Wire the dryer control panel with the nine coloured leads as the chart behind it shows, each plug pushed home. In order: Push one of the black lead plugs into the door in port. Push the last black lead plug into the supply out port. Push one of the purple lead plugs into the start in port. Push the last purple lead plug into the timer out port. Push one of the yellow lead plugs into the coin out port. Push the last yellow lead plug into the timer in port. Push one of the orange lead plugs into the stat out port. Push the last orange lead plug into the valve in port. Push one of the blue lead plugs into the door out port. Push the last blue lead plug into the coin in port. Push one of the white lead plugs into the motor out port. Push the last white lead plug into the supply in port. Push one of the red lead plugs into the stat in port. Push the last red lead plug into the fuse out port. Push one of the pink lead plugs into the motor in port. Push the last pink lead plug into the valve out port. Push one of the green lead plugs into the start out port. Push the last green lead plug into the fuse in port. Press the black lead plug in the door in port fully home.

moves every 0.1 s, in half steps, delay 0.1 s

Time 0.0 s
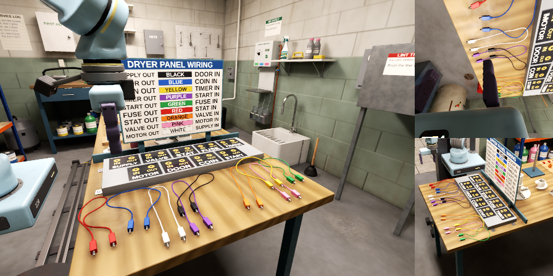C520 R457527338500600500458500591072e383449359

hold
B500495500
B500483500
B500468500
B500455500
B500450500
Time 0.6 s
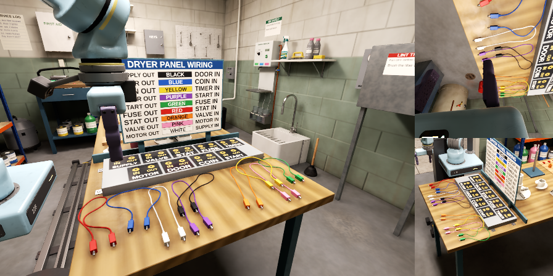C520 R461527330501600500458501591072e386449353

B500451500
B500458500
B500471500
B500488500
hold
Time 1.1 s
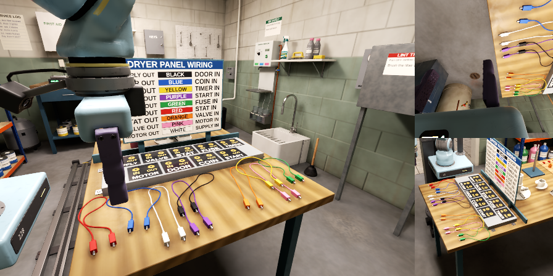C520 R470527309500600500458500591072e396449331

hold
hold
hold
hold
R506516521496488507460
R509530543493476514460
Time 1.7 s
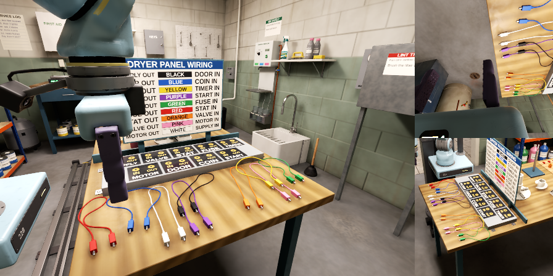C520 R470527311501600500458500591072e396449331

R514536552490470517460
R510534547489470515460
R510534547488468516500
R512534545486468516500
R511530543486468516500
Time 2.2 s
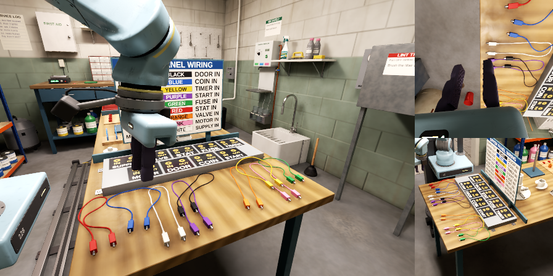C520 R473536323487599489436500577023e405453336

R511530543485468514500
R511530541485468512500
R512528540483468513500
R512528538482468511500
R512528538482468509500
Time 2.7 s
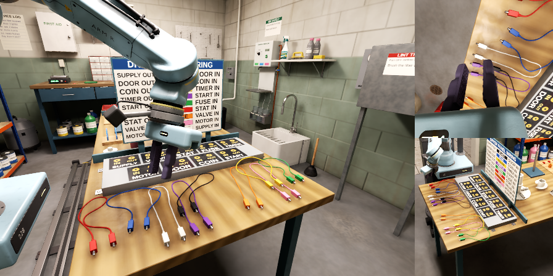C520 R476544334481593469416500554023e414459345

R511528536481468507500
R514528538481468507500
R514528540481468507500
R514526540481470505500
R514528540480468503500
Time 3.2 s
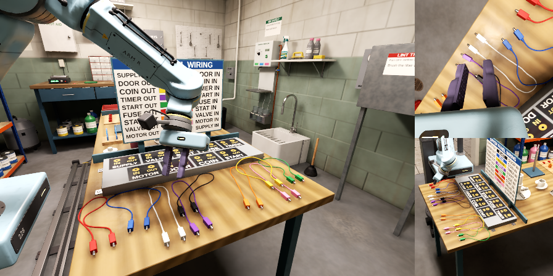C520 R480552345486584448403500526023e420465356

R514530538480468503500
R515534535480468501500
R518536537479468499500
R517542535479470499500
R516548529481470497500
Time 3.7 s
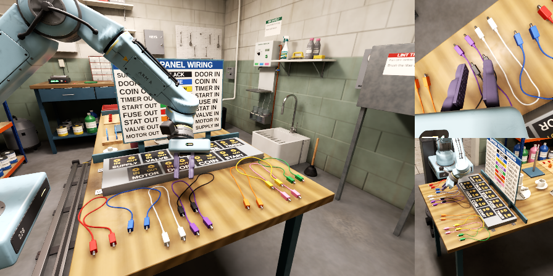C520 R484561355504572431400500495023e424472370

R514552521483470496500
R512552513483472496500
R509548502489482497500
R505542497495490497500
R502524493498496499500
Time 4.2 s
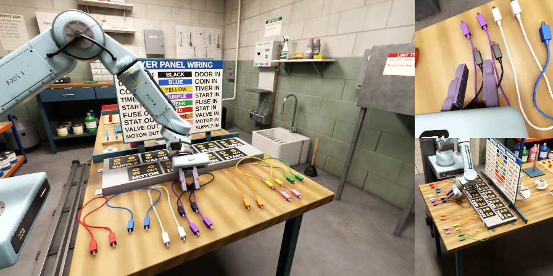C520 R488574360523560423404500471023e427482381

hold
hold
hold
R506512490
R511522480e519516487
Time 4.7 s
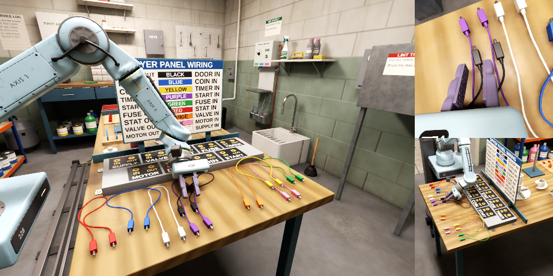C520 R488578360525559423405500469023e428484382

R513522478
R508516481500502500500
R504510491
hold
hold
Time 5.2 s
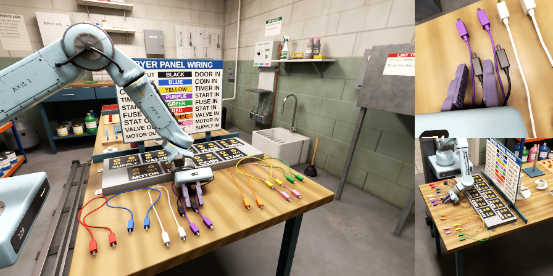C520 R491582355524559423405500470023e432487379

hold
R500500500500500500477
hold
hold
hold
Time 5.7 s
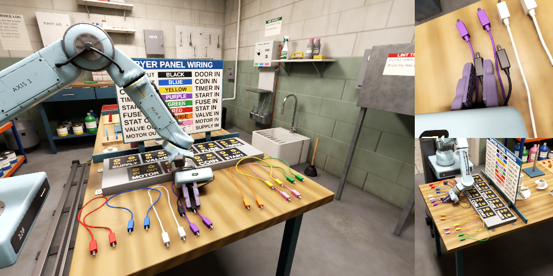C520 R491582355524559423405500470012e432487379

hold
hold
R500498500
R501490502507500502500
R499480502516500506500
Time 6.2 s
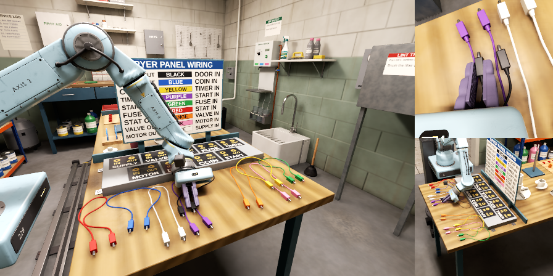C520 R491582355524559423405500470010e432487379

R499468502525500508500
R499462504529500509500
R499472504520500507500
hold
R501500502502500499500
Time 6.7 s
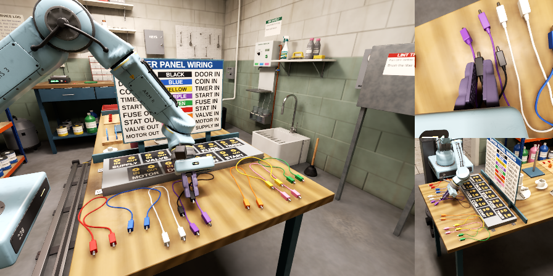C520 R491574356520574436405500470010e429477369

hold
hold
R496480509512498505500
R491460521525496508500
R485454531534496510500
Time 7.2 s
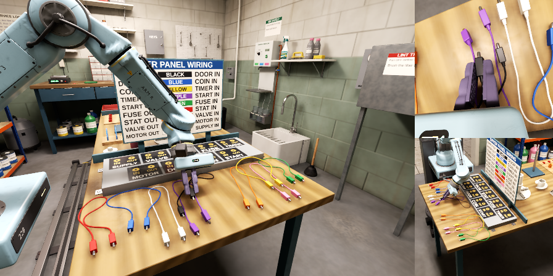C520 R490572357519579441405500469010e428475367

R481460540535494514500
R479466545535494514500
R479470547537494513500
R479474547537494513500
R477476547535496514500
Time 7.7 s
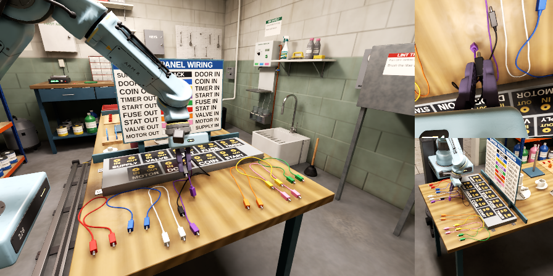C520 R485562369512595471407500463010e421466354

R476478550535496516500
R476482550535494516500
R474484550537494515500
R474488550535496516500
R474492550534496518500
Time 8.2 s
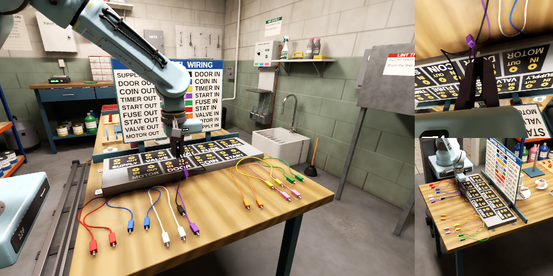C520 R478556383499600504409501458010e420463343

R472496553536494518500
R471500555536494518500
R470506553534494518500
R472516553534494518500
R475528546534496518500
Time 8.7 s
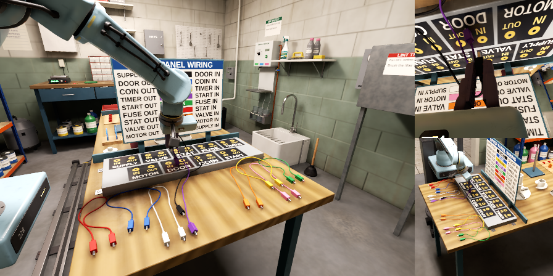C520 R470556398482592535412500453010e425469334

R480540536531496517500
R488550524527496516500
R493550512517498510500
R497544505
R498526501
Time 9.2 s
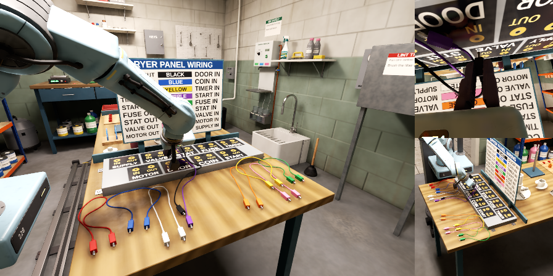C520 R466568405470578554413501450010e436484326

hold
hold
hold
R500500500
hold
R501504502
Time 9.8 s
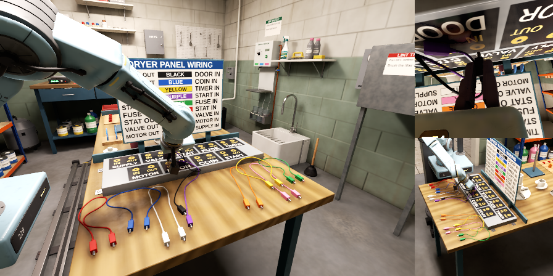C520 R466570405470579554413501450010e437486326

R501508504498500501500
R501510502
R500512500
R500518500
R498524501
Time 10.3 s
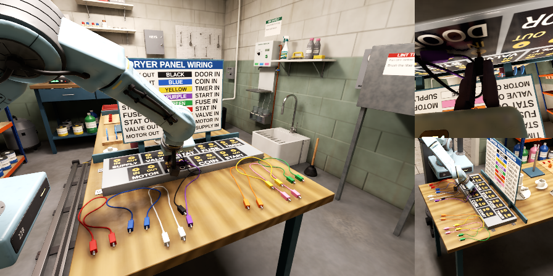C520 R466572405470579553413500451010e438487327

R500530500
R500536500
R500532500
R500528500
R500516500
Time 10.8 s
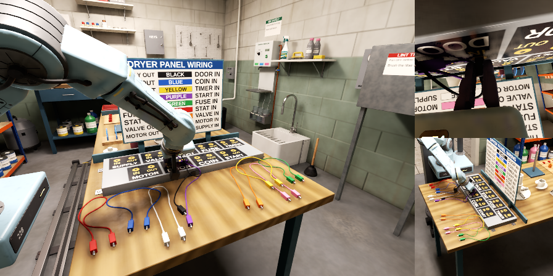C520 R466574405470578555413501450010e440489326

R500502500
R500498500
hold
hold
R500498500500500500510
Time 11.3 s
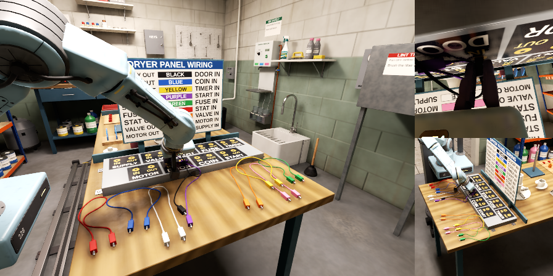C520 R466574405470579553413500450010e439488327

hold
hold
hold
R502490493
R506472482
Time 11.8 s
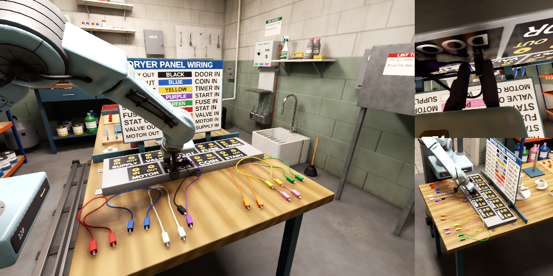C520 R466574405470579553413500450021e439488327

R509458473495498497500
R512450466488498493500
R512448466480498489500
R510448468473496484500
R510452475470496481500
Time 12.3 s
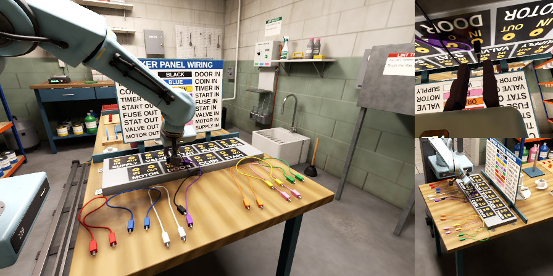C520 R469561397474586544414500449021e432478326

R509452477468496481500
R506454476468496481500
R506456476470496481500
R507462469470496481500
R508474461468496481500
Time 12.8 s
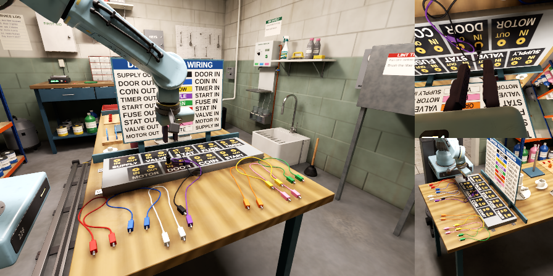C520 R471548390490598516416501446021e419463337

R509492456470496481500
R509508454470494479500
R509520454470494479500
R507526457470496479500
R507528457470496479500
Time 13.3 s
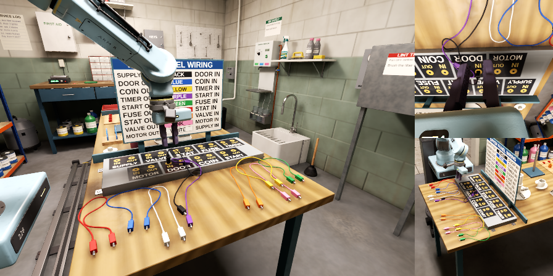C520 R473549378509599487418500443021e411457345

R508530459470496479500
R508532461472496478500e501506529
R509532463472496478500e506508530
R509534463470496479500
R507536465472496478500
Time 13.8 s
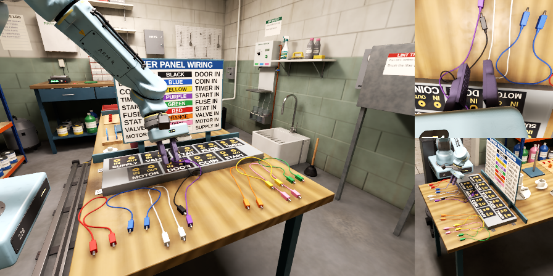C520 R476557366529588462420500440021e411457353

R508538467472496478500
R508540469472496478500
R509544473472496478500
R510546477474496478500
R510546483479496483500
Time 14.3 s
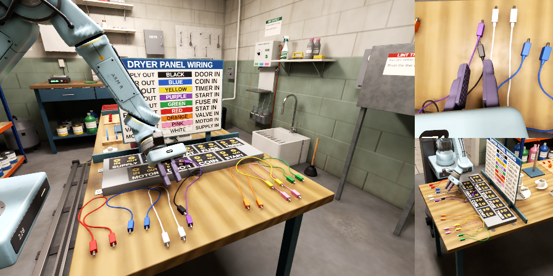C520 R478568358546567442422500437021e416464365

R508540490487498491500
R504530493495498495500
R501514498
hold
hold
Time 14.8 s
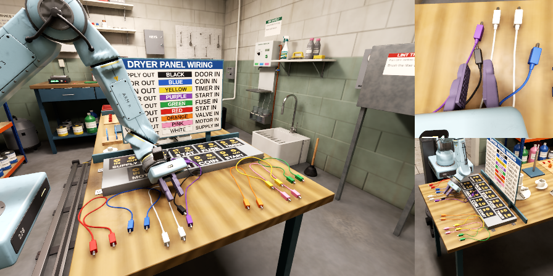C520 R480576356552559438423500436021e423472372

hold
R510514491
R520526482
R522528480
R514522484
R508512492
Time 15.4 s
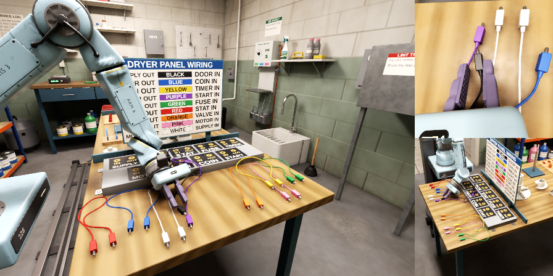C520 R483580353552559438423500436021e426476372

hold
hold
hold
R500500500500500500479
hold
hold
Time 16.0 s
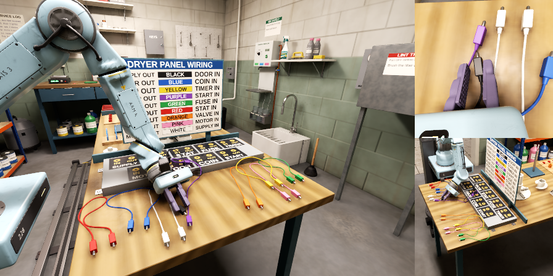C520 R484582352552559438423500436020e427477372

hold
hold
hold
R500496500503500503500
R498486501508500508500
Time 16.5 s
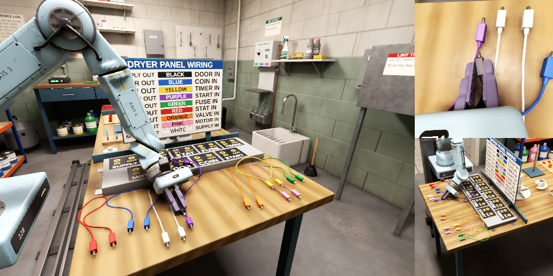C520 R484582352552559438423500436010e427477372

R498474501516500512500
R499462502523500519500e476454438
R499466504521500517500
R499482502
hold
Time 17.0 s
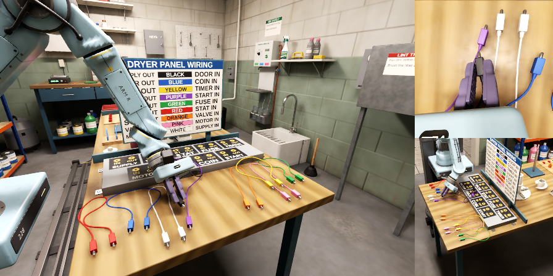C520 R483575352544573448423500436010e423468361

hold
hold
R492478510505496505500
R482456525511490510500
R465448542516488514500
